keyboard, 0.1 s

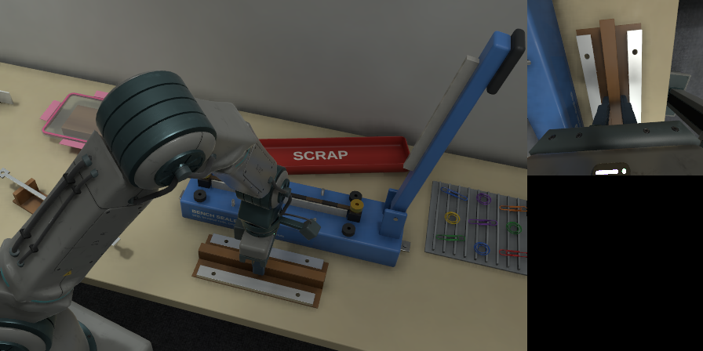R 13 926 604, 1 100 -1, -27 0 -96, 19. Base. Camera 951, 1 75 66, 100 -2 0

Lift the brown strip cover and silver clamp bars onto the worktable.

> f1 z15
